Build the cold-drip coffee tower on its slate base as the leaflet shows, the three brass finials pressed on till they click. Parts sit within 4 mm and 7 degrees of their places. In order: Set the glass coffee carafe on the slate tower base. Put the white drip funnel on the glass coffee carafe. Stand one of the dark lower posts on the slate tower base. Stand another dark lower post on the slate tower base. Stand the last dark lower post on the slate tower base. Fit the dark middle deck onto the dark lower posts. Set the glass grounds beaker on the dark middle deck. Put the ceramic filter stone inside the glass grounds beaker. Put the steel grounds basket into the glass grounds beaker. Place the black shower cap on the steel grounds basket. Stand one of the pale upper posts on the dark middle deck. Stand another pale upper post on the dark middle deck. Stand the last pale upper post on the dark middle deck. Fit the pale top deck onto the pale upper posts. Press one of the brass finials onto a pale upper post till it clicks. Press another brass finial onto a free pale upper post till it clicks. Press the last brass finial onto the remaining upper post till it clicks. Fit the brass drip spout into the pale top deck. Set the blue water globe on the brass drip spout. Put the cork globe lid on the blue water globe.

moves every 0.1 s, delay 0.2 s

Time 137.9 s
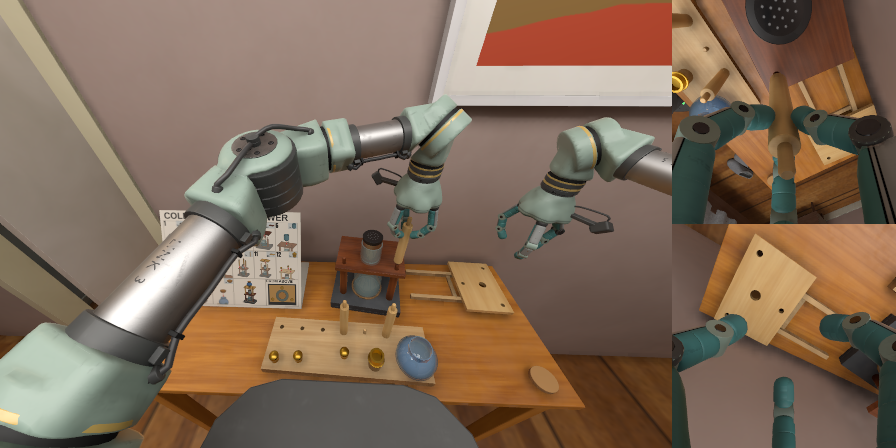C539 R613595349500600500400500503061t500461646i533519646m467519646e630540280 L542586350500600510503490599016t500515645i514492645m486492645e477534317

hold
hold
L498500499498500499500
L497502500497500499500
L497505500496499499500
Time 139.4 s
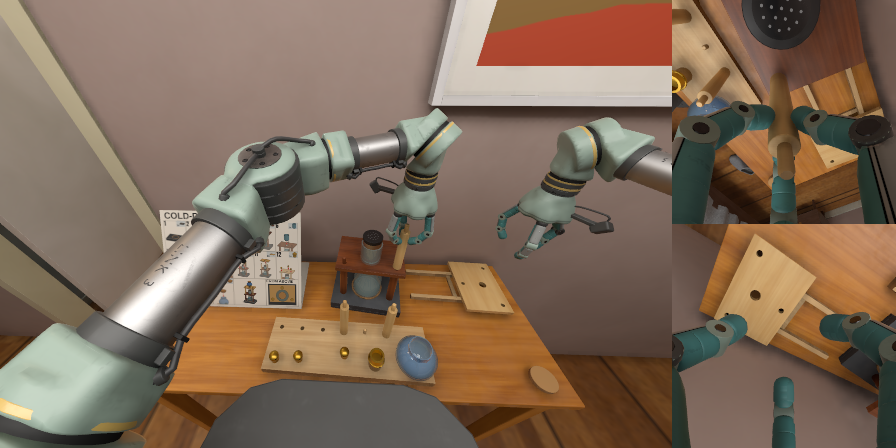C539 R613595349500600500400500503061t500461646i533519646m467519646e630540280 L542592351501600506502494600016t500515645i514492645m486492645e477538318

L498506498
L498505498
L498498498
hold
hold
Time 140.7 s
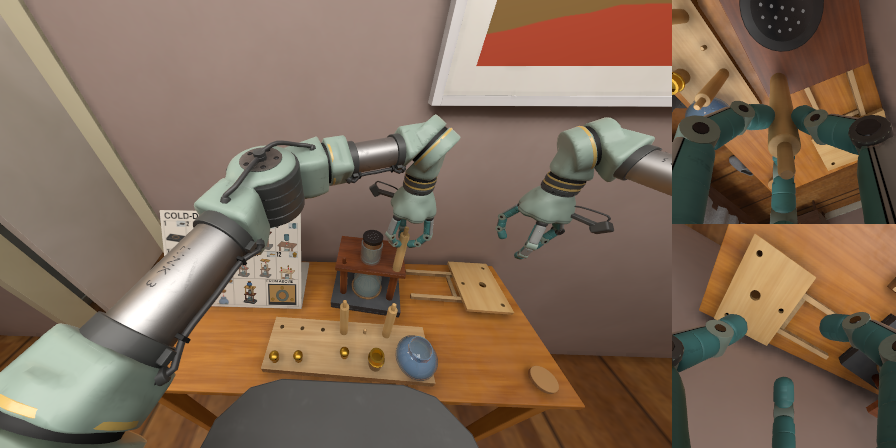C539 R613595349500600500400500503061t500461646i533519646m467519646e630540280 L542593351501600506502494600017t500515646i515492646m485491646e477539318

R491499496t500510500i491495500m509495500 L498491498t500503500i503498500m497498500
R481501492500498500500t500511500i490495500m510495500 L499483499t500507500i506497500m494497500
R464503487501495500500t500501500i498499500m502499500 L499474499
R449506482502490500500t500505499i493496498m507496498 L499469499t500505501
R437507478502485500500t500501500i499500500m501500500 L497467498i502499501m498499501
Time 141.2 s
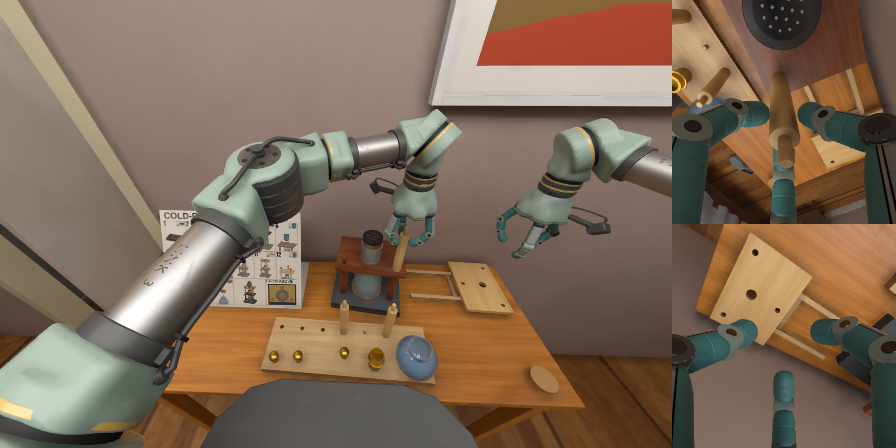C539 R608596347500600500400500501044t500470646i526515646m474515646e630541280 L542589350501600506502494600031t500523646i521488646m479488646e477536317

R432508475502480499500t500506499i494496499m506496499 L494466498
R430509475503478499500t500509497i489494496m510494496 L482468498
R430510475503477499500t500499501i501500501m499500501 L467472498
R430510475503476500500t500503500i497498499m504498499 L450482499
R430510475503476499500t500497502i506503503m495503503 L437493499499500500500
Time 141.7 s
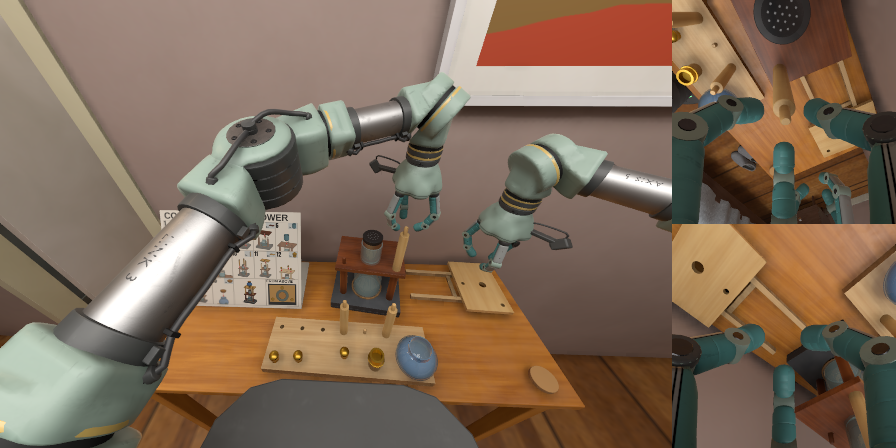C539 R582600339501600504403502475027t500476645i518510644m482510644e628543284 L538577351501600506502494600036t500526647i523487647m477487647e474528316

R430511475503476499500 L430502500
R430512475503476499500 L428508501498500500500
R432513476502477499500 L428511501
R436514477502479499500t500499500 L428513501
R444515480502484499500 L429514501498500500500
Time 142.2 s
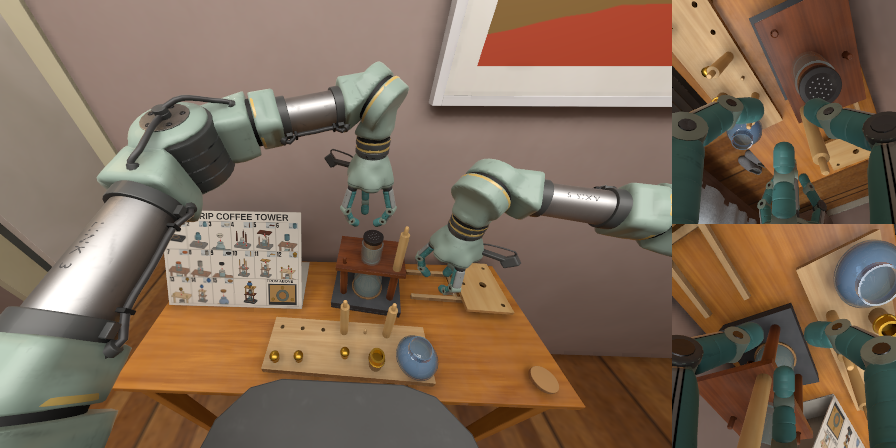C539 R557604330501600508415505447036t500474646i523513647m477513647e621544292 L515576351501600505502495600036t500526647i523487647m477487647e453527320

R454516483502488499500 L429515501
R467515488 L429515501498500501500
R479512492500496500500 L429515501
R489508495 L429514502499500501500
L430515502
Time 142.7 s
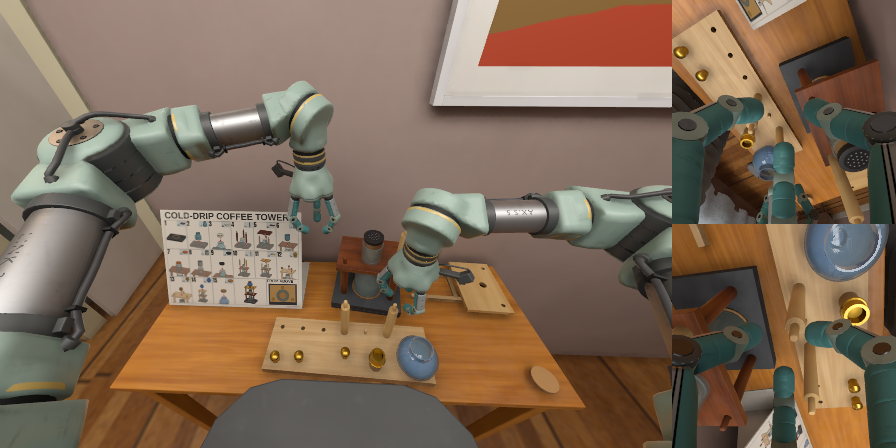C539 R537611323501599511427508432037t500473646i523513647m477513647e606548306 L484583352501600503502497600036t500526647i523487647m477487647e421531317

L430515501498500500500
L430515501
L431515501
L434514501499500501500
L442512501
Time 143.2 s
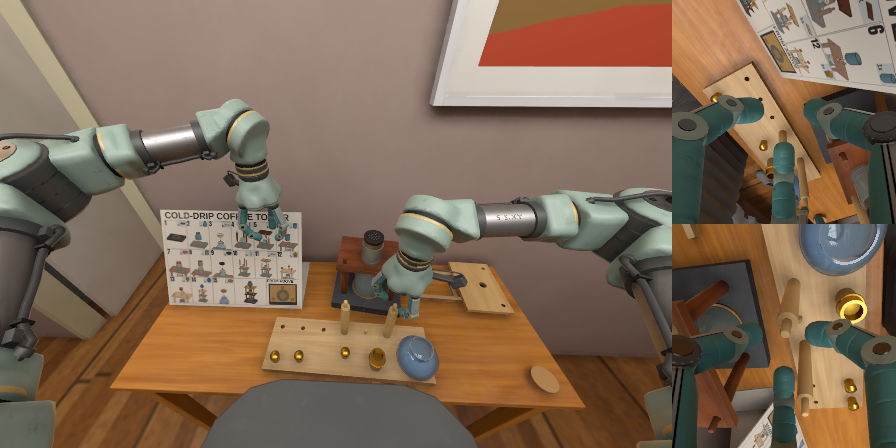C539 R536613322500599510428507431037t500473646i523513647m477513647e605549307 L458589352501600501502499600036t500526647i523487647m477487647e403535310

L451510501
L465507500
L476504500
L487502499
hold
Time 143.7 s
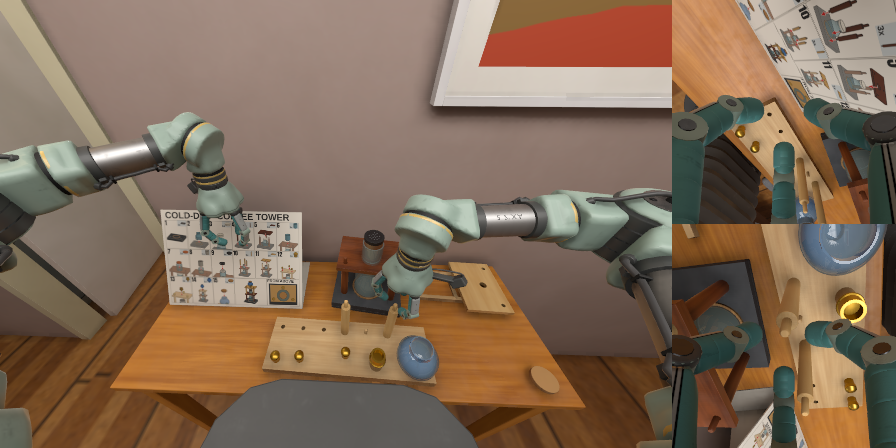C539 R536613322500599510428507431037t500473646i523513647m477513647e605549307 L437594353501600500502500600036t500526647i523487647m477487647e390538301

hold
hold
R501506499
R501514499
R501524499
R501530499
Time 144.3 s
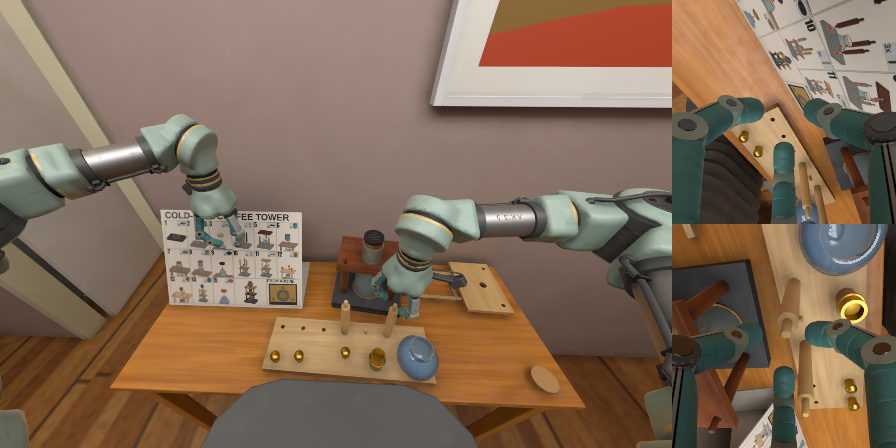C539 R536614322500599510428507431037t500473646i523513647m477513647e605550307 L434595353500600500502500600036t500526647i523487647m477487647e388539300

R501532499
R500530499
R500523499
R500515499t500504500i496498500m504498500
R500508499t500512500i489494500m510494500
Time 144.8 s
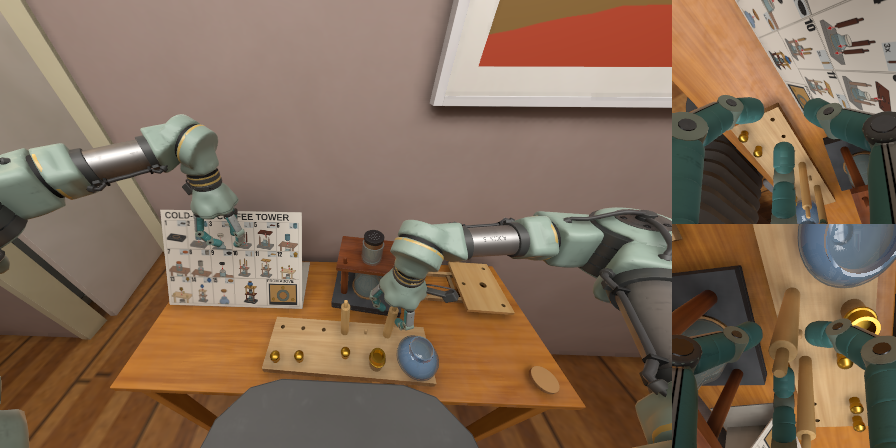C539 R536626322500599510428507431037t500473646i523513647m477513647e605558307 L435595353500600500502500600036t500526647i523487647m477487647e388539300

R500504499m510494500
Rt500505498i492496497m508496497
R501500499t500511494i484491490m516491490
Rt500519489i476486483m524486483
Rt500520489i475486483m525486483
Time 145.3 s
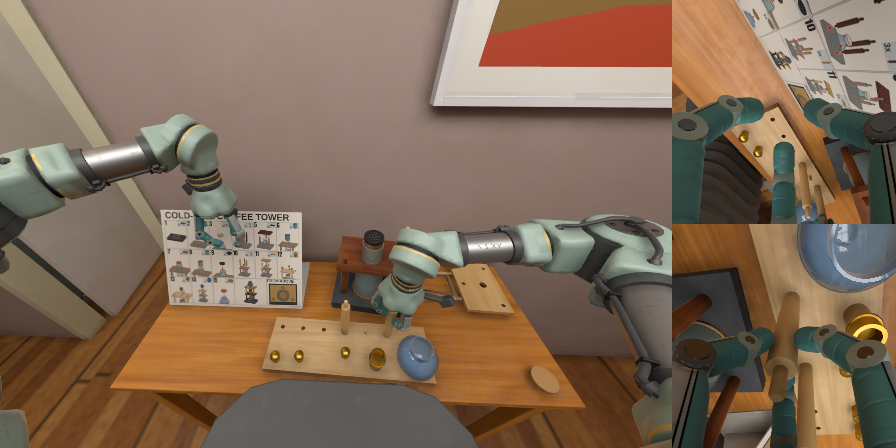C539 R536629323500599510428507431017t500483645i514508646m486508646e605560307 L435595353500600500502500600036t500526647i523487647m477487647e388539300

Rt500519490m524486484
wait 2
R500494499
R500486499
R499472501
R497457504
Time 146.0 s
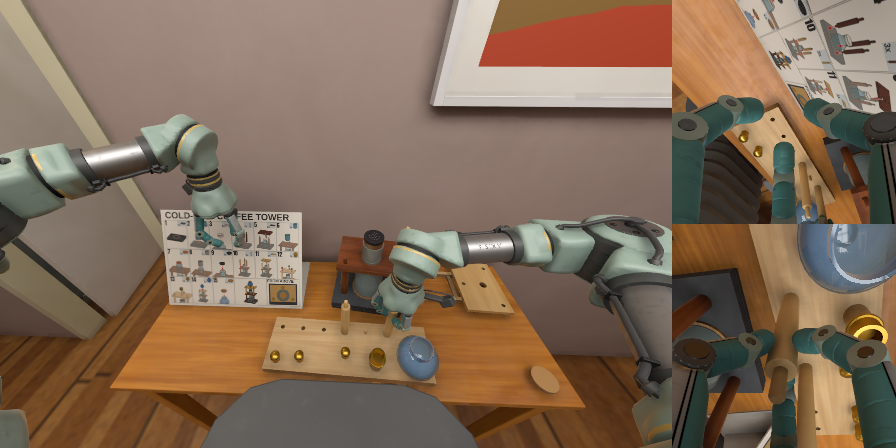C539 R536628323500599510428507431016t500484645i514508645m486508645e605559307 L435595353500600500502500600036t500526647i523487647m477487647e388539300

R495444509501499500500
R492436513500498500500
R490432517500496500500
R489431519500495500500
R490432522500494500500
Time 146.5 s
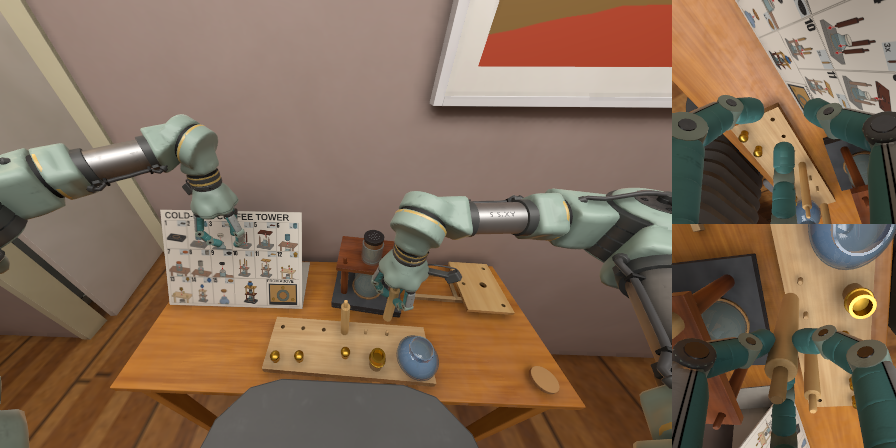C539 R534607327500599511429507430016t500484645i514508645m486508645e603545308 L435595353500600500502500600036t500526647i523487647m477487647e388539300

R491433525500494500500
R494435530500494500500
R496437534500494500500
R499442540500494500500
R501448547500494500500
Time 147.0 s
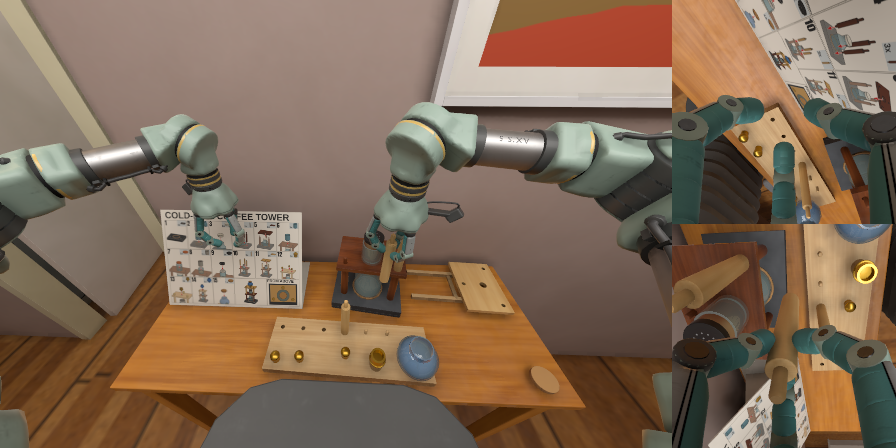C539 R530583336499599510434507425016t500484645i514508645m486508645e598531307 L435595353500600500502500600036t500526647i523487647m477487647e388539300

R505459554500494500500
R509473561501494500500
R511490563501494500500
R511507562501494500500
R507523552501494500500
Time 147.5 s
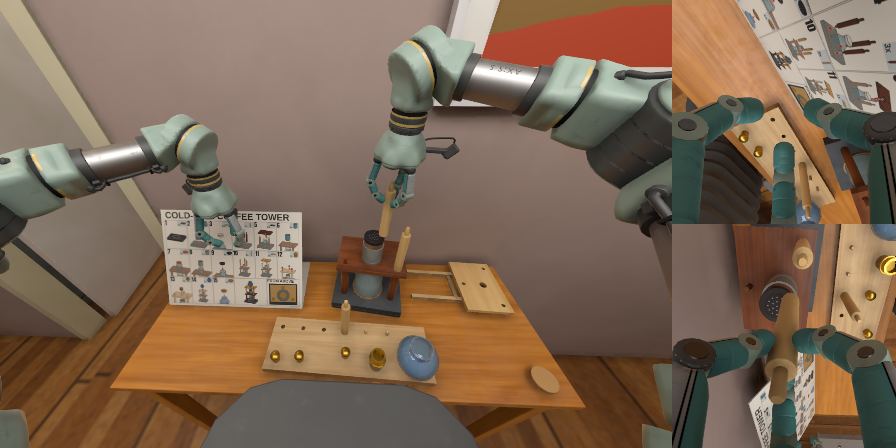C539 R532565360498600509442506419016t500484645i514508645m486508645e585518308 L435595353500600500502500600036t500526647i523487647m477487647e388539300

R501538539501495500500
R494545524501496500500
R491545511
R491537502t500519490i477486484m523485484
R493526498
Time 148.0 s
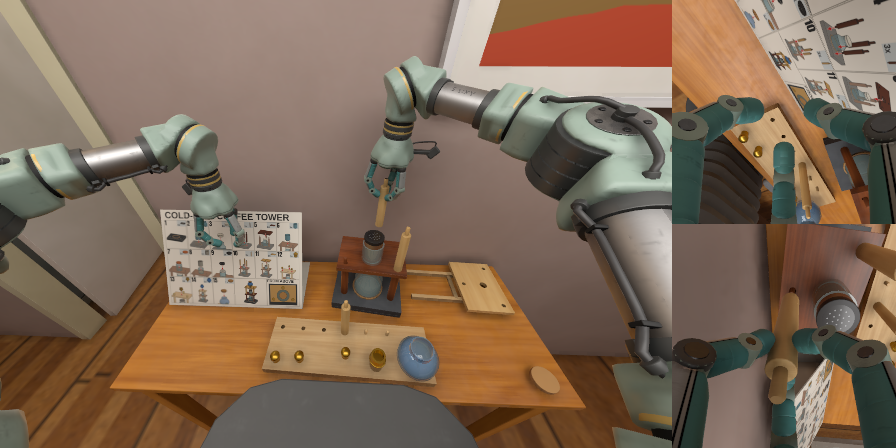C539 R532577375497600509447506415016t500484645i514508645m486508645e576525313 L435595353500600500502500600036t500526647i523487647m477487647e388539299

R495515497
R498507497
hold
R501500498
hold
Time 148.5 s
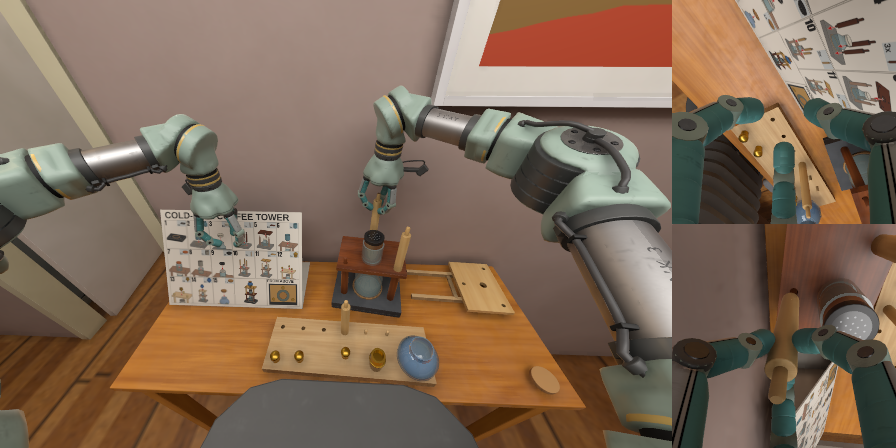C539 R529586376498599510448507415016t500484645i514507645m486508645e576532315 L435595353500600500502500600036t500526647i523487647m477487647e388539299

hold
R502499498
R502501498499500500500
R503504498
R502506498
R502506498
R501506498
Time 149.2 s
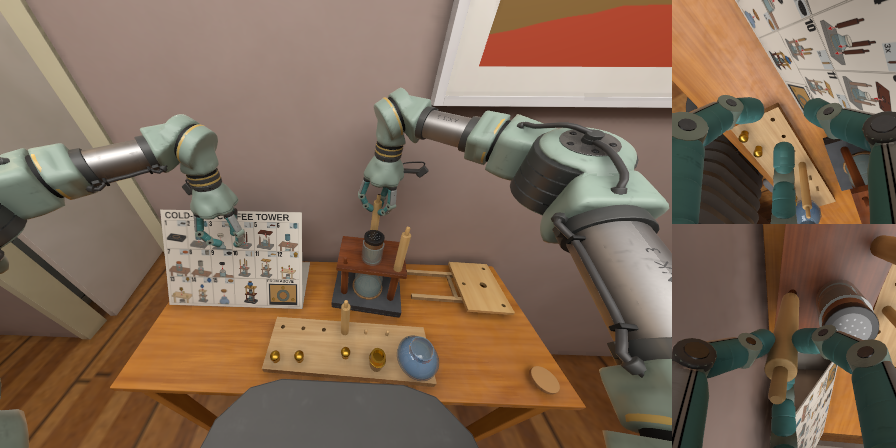C539 R529587376498600509447506415016t500484645i514507645m486508645e576532315 L435595353500600500502500600036t500526647i523487647m477487647e388539299

R501506498
R501506498
R501506498
R501506498
R501507498
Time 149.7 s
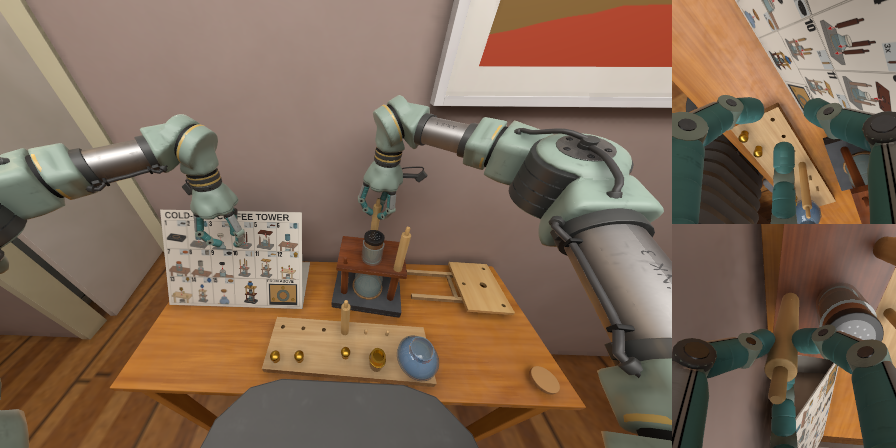C539 R529590376498600509447506415016t500484645i514507645m486508645e576534316 L435595353500600500502500600036t500526647i523487647m477487647e388539299

R501507498
R501507498
R501506498
R501505499
hold
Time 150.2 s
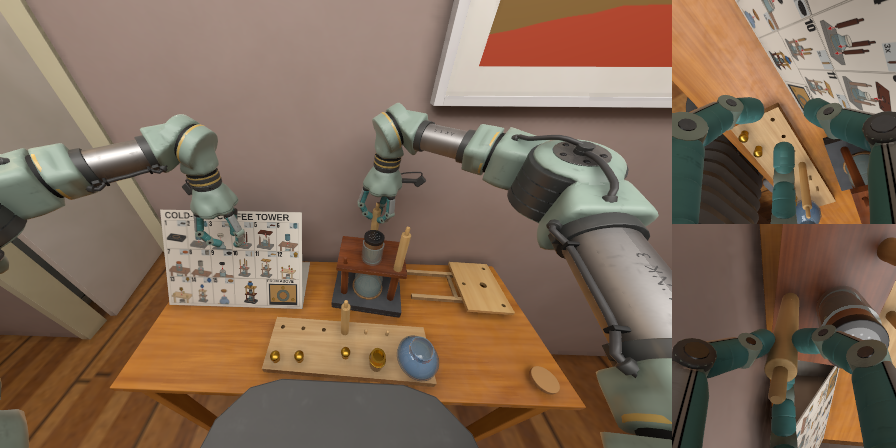C539 R529593375498600509448506415016t500484645i514507645m486507645e577536316 L435595353500600500502500600036t500526647i523487647m477487647e388539299

R501499498
hold
hold
R501499499
hold
